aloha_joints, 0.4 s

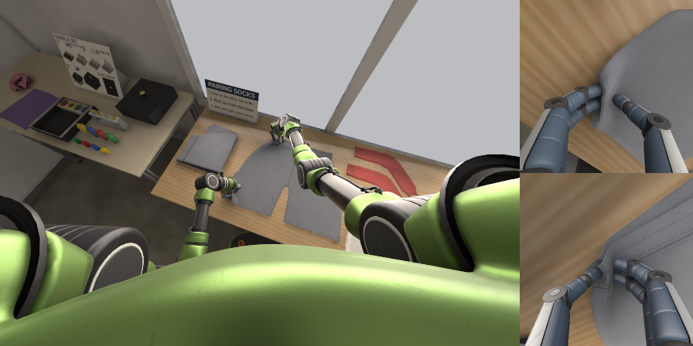R joints -2 32 43 29 -44 132, 691 -158 819, 0 0 -100, -82 -57 0, 15, tips 0 -15 145, 12 18 147, -12 16 147. L joints -7 -15 103 38 -72 109, 383 119 819, 0 -1 -100, 33 -94 1, 16, tips 0 17 146, 12 -15 147, -12 -17 146. Torso joints 721. Base. Head -5 66. Camera 91 -5 1703, 41 -4 -91, -9 -100 0
[-0.121, -0.264, 1.801, 0.658, -1.248, 1.909, 0.13, 0.000, 0.017, 0.146, 0.012, -0.015, 0.147, -0.012, -0.017, 0.146, -0.042, 0.560, 0.757, 0.513, -0.770, 2.307, 0.12, 0.000, -0.015, 0.145, 0.012, 0.018, 0.147, -0.012, 0.016, 0.147, 0.721, 0.000, 0.000, 0.000, -0.087, 1.150]

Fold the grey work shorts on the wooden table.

[-0.139, -0.255, 1.787, 0.651, -1.238, 1.922, 0.04, 0.000, 0.015, 0.145, 0.012, -0.005, 0.147, -0.012, -0.009, 0.146, -0.037, 0.541, 0.782, 0.512, -0.779, 2.306, 0.00, 0.000, -0.007, 0.145, 0.012, 0.010, 0.147, -0.012, 0.007, 0.147, 0.721, 0.000, 0.000, 0.000, -0.086, 1.150]
